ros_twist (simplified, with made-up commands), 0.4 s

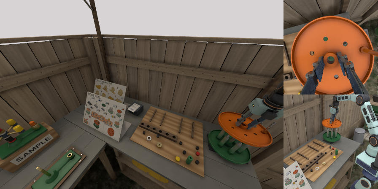R 654 -54 262, 15 6 -99, 25 -97 -2, 39. Base. Camera -11 190 727, 64 52 -57, 63 -77 0

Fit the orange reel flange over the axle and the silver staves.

twist: {linear: {x: 0.003, y: -0.020, z: -0.007}, angular: {x: 0.00, y: 0.00, z: 0.00}}
gripper: {position: 0.030}
cmd_vel: {linear: {x: 0.000, y: 0.000}, angular: {z: 0.000}}
